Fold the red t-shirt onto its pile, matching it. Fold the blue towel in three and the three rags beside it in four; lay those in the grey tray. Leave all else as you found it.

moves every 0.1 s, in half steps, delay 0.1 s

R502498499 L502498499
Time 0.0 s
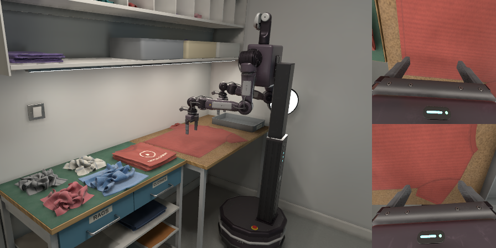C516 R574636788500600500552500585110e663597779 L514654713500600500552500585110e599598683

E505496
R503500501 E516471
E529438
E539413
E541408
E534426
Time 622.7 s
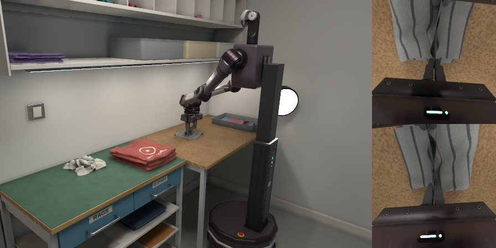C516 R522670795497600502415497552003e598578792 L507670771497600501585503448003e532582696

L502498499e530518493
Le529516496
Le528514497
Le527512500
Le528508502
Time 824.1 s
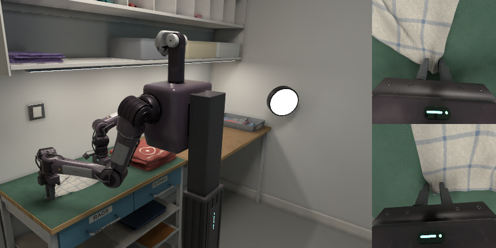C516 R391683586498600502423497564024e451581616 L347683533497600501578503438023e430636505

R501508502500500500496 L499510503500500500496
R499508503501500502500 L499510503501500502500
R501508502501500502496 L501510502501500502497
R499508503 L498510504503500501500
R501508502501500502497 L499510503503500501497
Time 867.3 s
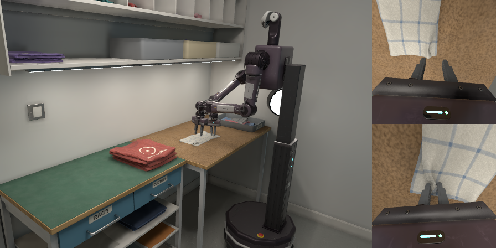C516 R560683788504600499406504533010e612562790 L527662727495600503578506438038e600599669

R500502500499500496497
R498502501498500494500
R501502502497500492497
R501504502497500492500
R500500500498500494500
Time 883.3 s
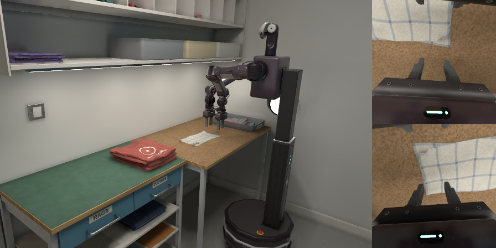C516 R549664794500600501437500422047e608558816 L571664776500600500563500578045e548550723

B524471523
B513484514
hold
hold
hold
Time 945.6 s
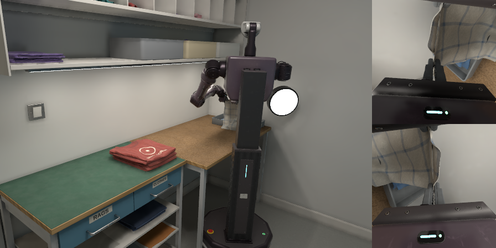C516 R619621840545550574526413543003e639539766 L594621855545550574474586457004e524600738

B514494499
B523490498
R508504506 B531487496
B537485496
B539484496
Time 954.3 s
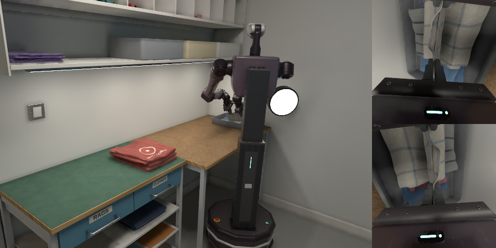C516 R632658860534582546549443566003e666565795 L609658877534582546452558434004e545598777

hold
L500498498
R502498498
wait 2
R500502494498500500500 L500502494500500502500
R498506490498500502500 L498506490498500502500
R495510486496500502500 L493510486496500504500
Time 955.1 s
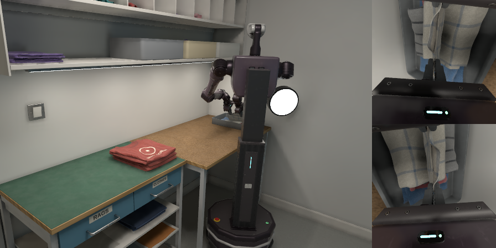C516 R632658860534582546549443566003e666565795 L609659876534582546451557434004e545598777

R493514484496500504500 L491514484496500504500
R491518482494500504500 L491518482496500504500
R491520480494500504500e488506496 L491518482494500504500
R491516482496500504500 L491516482494500504500
R493512486496500504500 L493514484496500502500
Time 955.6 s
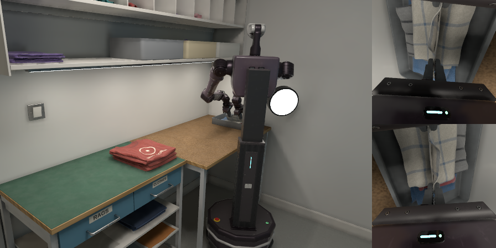C516 R629663856531585542550448569003e665567794 L606663872531585542450552431004e544599776

R498510488 L496510488496500502500
R500506490498500502500 L498506492
hold
R502500496 L500500496
hold
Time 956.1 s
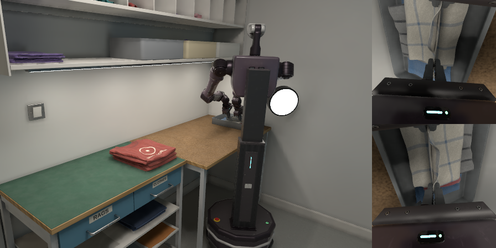C516 R628666854529587541551450570003e665568794 L605666871530586540449550430004e544599775

hold
R502494496500500500510 L500496496500500502510
R500492494500500500517 L500494494500500502516
R500492492 L500492492500500500500
R502494492 L500492492
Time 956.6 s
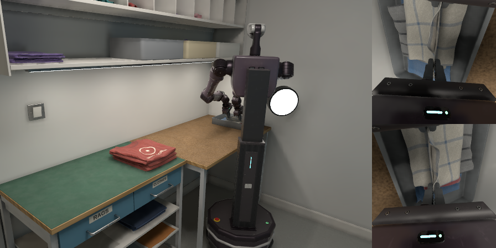C516 R628665853529587541551450570010e665568794 L605665870529587540449550430008e544599775

hold
hold
R500498498
R500496496 L502496498
R498494492 L500494494
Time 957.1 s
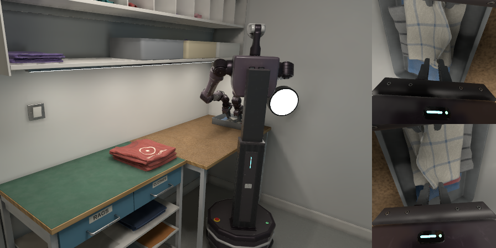C516 R627664853529587541551450570020e665568794 L604665870530587540449550430020e543599775

R496492488502500498503 L496490488502500500503
R491488482 L489488482
R489484478502500498505 L485486479502500498505
R487482477 L485484477504500498500e483510479
R487482475502500498500 L483480477504500498507
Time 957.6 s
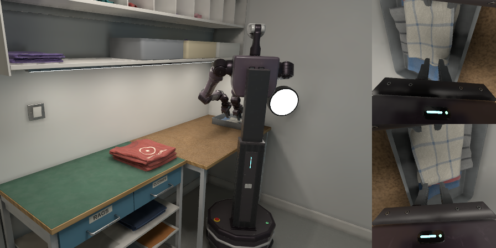C516 R625662849531586542551448569025e665567794 L602662866530586542449552431021e539600771

R491476478502500500500 L487476480500500500500
R493472482498500502503 L489472484498498502500
R498468488496498502500 L492468488496498502500
R500466490494498504500 L492468490494498504503
R500466488494498504500 L494466492494498504500
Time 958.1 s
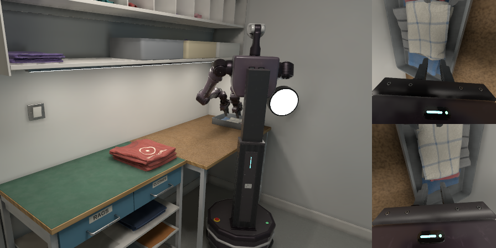C516 R622655845529586541550450570028e666565795 L598655862529586541450551430030e535601768

R500466488494498504500e506472510 L494464492494498504500
R500466488494498504500e502460512 L492464490494498504500
R500466490494498502503e502458510 L492466490494500504500
R500470490496500502500e502468506 L494470492494500504500
R502474490496500502500e504478504 L494474494496498502500
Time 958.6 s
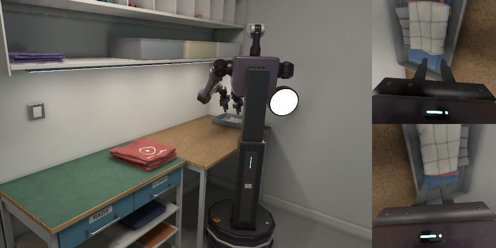C516 R622646843525589537551455574028e669557798 L595646860525589537449545427030e537600771

R502482494e506480504 L496482494498498502500
R500488496498500502500e500486502 L500488494498500502500
R500492496e500488502 L502492496
Re498498500
hold
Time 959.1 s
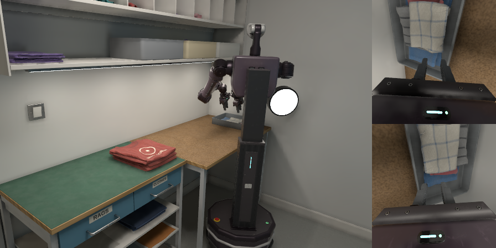C516 R621642842524591535551458575031e670551799 L594643859524590535449543425030e538599773

hold
hold
hold
B499500503
B495500512
B489499524
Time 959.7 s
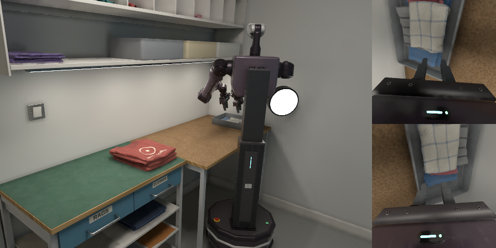C516 R621642842524591535551458575031e669552799 L594643859524590535449543425030e538599772

B484498537
B479497548
B475497558
B472497565
B471496571
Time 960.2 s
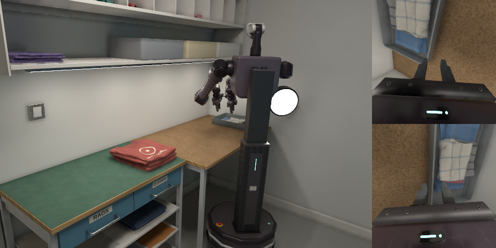C516 R602642831518591538539458582031e656552796 L572642845518590539461543418030e530599750

B469495574
B469495575
B469496573
B471496569
B473497563
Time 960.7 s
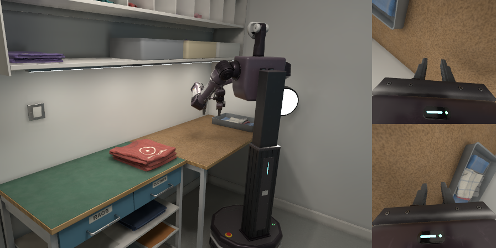C516 R571642806507591542515458589031e633552788 L539642811507590542485543411030e525599709

B477497555
B481498546
B486498534
B491499522
hold
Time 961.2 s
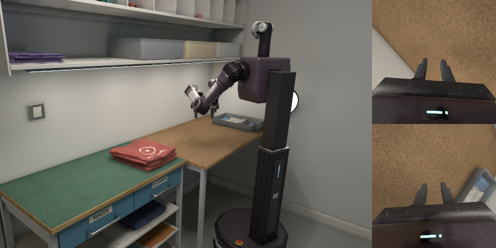C516 R554642783499590543497457590031e619552778 L522642782498590543503543410030e528599679

hold
hold
hold
hold
hold
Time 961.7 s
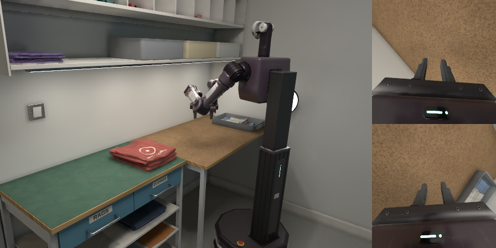C516 R553643782498591542496458591031e618552777 L521643780498591542504543410030e529599677

hold
hold
hold
hold
hold
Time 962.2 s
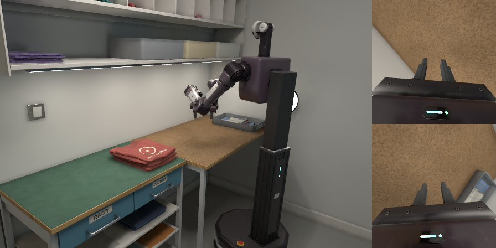C516 R553642782498591542496458590031e618552777 L521642780498590543504543410030e529599677

hold
hold
hold
hold
hold
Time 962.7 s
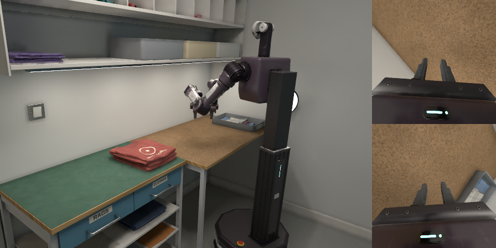C516 R553642782498591542496458590031e618552777 L521642780498590543504543410030e529599677

hold
hold
hold
hold
hold
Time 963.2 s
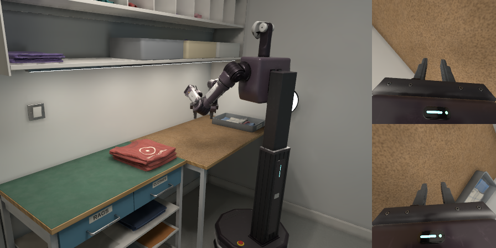C516 R553642782498591542496458590031e618552777 L521642780498590543504543410030e529599677

done
